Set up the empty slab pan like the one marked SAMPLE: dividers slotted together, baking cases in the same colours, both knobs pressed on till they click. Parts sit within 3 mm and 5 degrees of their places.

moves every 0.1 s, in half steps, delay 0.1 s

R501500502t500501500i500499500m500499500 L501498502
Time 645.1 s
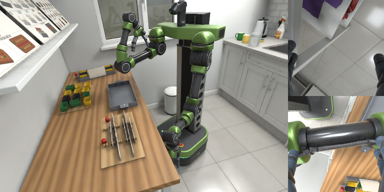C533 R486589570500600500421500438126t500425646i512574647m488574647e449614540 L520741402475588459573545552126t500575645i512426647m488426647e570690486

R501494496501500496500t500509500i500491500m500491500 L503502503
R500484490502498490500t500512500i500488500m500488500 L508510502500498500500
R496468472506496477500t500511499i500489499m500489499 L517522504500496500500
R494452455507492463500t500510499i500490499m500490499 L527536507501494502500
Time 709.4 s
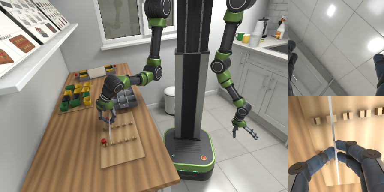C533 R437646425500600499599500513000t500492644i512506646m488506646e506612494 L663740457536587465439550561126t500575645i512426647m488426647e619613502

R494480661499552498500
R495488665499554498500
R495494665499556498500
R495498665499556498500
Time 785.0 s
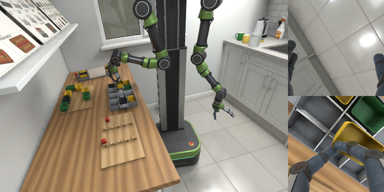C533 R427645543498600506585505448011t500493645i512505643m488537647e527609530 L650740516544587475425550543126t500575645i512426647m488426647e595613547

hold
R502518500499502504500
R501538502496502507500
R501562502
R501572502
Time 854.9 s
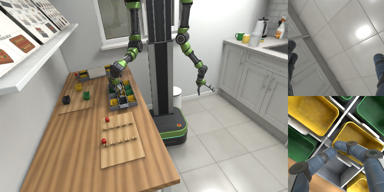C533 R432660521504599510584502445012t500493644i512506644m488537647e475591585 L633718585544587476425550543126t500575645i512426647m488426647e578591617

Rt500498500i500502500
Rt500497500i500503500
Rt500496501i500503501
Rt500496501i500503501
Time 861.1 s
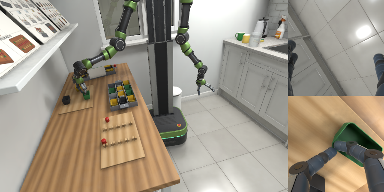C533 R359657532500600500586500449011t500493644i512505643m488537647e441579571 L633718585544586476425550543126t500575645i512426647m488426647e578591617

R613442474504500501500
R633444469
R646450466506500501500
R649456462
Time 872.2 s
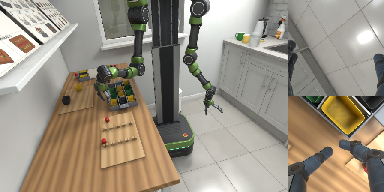C533 R416649482500600507586503449021t500486645i512513647m488537647e474621538 L642752546544587475425550543126t500575645i512426647m488426647e587624577

R345492569496500501500
R341492568
R341492570498500501500
R341490570497500503500
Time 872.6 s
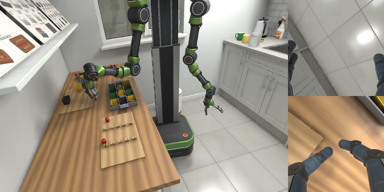C533 R387648493501600505586502449021t500486645i512513647m488537647e461618537 L642752546544586475425550543126t500575645i512426647m488426647e587624577

R341490570495500503500
R341490570
R341490570
R343490571498500501500
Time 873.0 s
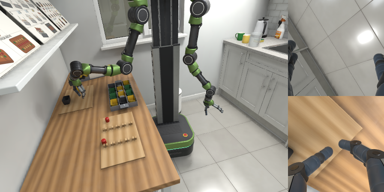C533 R364647503501600503586501449021t500486645i512513647m488537647e450614536 L642751546544586475425550543126t500575645i512426647m488426647e587624577

R345492569495500503500
R350498566
R359506563
R371516557498500501500
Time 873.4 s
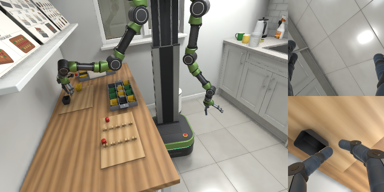C533 R338647514501600502586500449021t500486645i512513647m488537647e432603537 L642751546544586475425550543126t500575645i512426647m488426647e587624577

R403526544
R438532528
R470526513
hold
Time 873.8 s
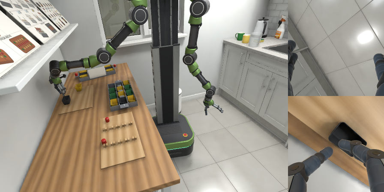C533 R319651522501600501586499449021t500486645i512513647m488537647e416587538 L642751546544586475425550543126t500575645i512426647m488426647e587624577

hold
hold
R504500501498500501500
hold
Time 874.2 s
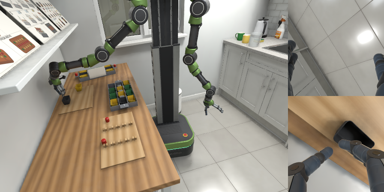C533 R318652523500600501586500449021t500486645i512513647m488537647e415586538 L642752546544587475425550543126t500575645i512426647m488426647e587624577

hold
R501496502
hold
hold
hold
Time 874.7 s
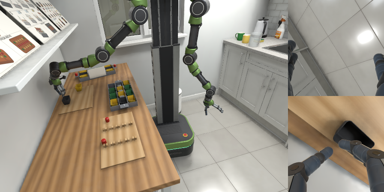C533 R318653523500600500586500449021t500486645i512513647m488537647e416587538 L642751546544586475425550543126t500575645i512426647m488426647e587624577

R503496503
hold
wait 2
R504514501
R504530501
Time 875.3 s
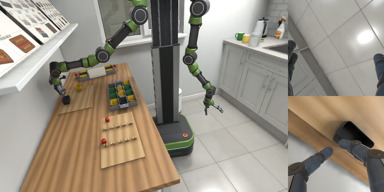C533 R318652523500600500586500449021t500486645i512513647m488537647e416587539 L642751546544586475425550543126t500575645i512426647m488426647e587624577

R504542499
R502540500
R502528500
hold
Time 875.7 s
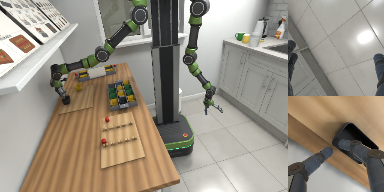C533 R319659522500600500586500449021t500486645i512513647m488537647e415585538 L642751546544586475425550543126t500575645i512426647m488426647e587624577

hold
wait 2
Rt500502501i500496499
hold
Rt500503500i500496499
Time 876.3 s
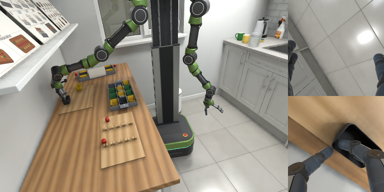C533 R319660522500600500586500449020t500487646i512511646m488537647e415585538 L642751546544586475425550543126t500575645i512426647m488426647e587624577

Rt500504499i500496499
Rt500504499i500496499
Rt500503499i500496498
Ri500496498
Ri500496498
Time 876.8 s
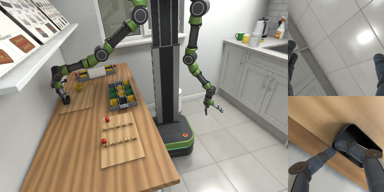C533 R318660522500600500586500449013t500491645i512506645m488537647e415585538 L642751546544586475425550543126t500575645i512426647m488426647e587624577

Rt500502499
Rt500503499i500496498
Rt500504499
hold
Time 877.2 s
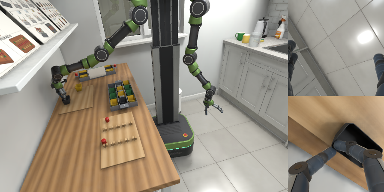C533 R318660522500600500586500449012t500492645i512505644m488537647e415585538 L642751546544586475425550543126t500575645i512426647m488426647e587624577

hold
hold
R511482505
R524468512502500500500
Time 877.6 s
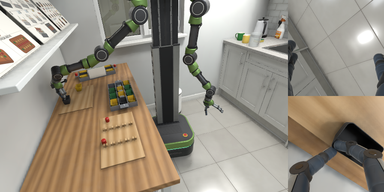C533 R319660522500600500586500449011t500493645i512505644m488537647e415585538 L642751546544586475425550543126t500575645i512426647m488426647e587624577

R550456522
R578454533
R608456545
R633458555502500500500
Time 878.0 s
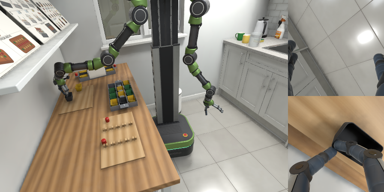C533 R329653527499600501586501449011t500493645i512505644m488537647e428600542 L642751546544586476425550543126t500575645i512426647m488426647e587624577

R649464563
R659470565504500499500
R661474568
R661476568
